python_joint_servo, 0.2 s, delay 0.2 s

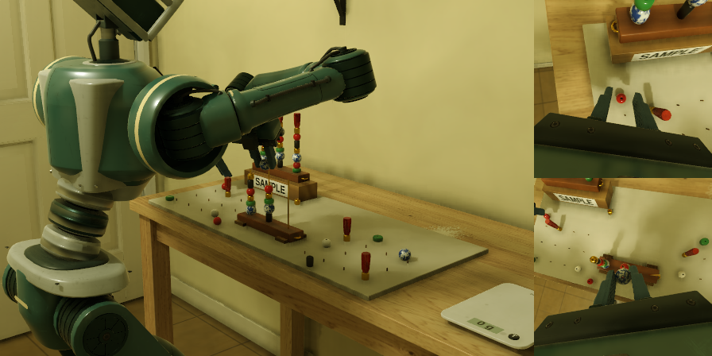R joints 107 25 -101 125 -111 71 80, 405 -6 185, 46 21 -86, 43 -90 1, 25. L joints 96 65 -116 94 -95 40 11, 550 355 63, 46 -17 -87, -35 -94 -1, 36. Torso joints 329. Base. Camera -619 -1265 590, 61 75 -26, 77 -63 -1
right.servo_j([1.860, 0.442, -1.771, 2.187, -1.931, 1.242, 1.401])
right.gripper.move(0.025)
left.servo_j([1.671, 1.140, -2.025, 1.640, -1.659, 0.696, 0.188])
left.gripper.move(0.036)
torso.move(0.329)
base.move(0.000, 0.000, 0.000)

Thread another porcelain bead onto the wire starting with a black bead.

right.servo_j([1.843, 0.420, -1.774, 2.120, -1.932, 1.225, 1.361])
right.gripper.move(0.021)
left.servo_j([1.672, 1.140, -2.025, 1.641, -1.660, 0.697, 0.190])
